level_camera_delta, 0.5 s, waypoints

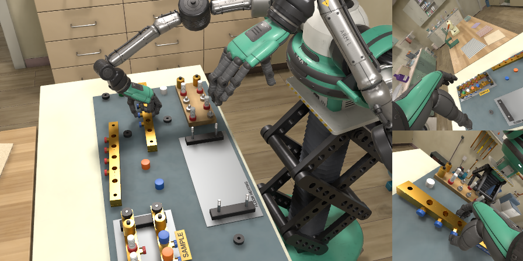R -176 911 1166, 1 100 1, 98 -1 20, 39, tips 15 20 124, 23 74 125, 6 74 125, -10 40 63, -21 39 57. L 86 474 687, 0 100 0, 94 0 34, 96, tips 15 12 123, 21 -106 124, 4 -106 125, -13 -107 122, -28 -104 102. Base. Camera 945, 0 65 76, 100 0 0

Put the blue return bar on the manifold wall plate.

R522437479500523501485t503533489i498481495m499482494r500501495l500501496 L502499500500500500500 B500500500
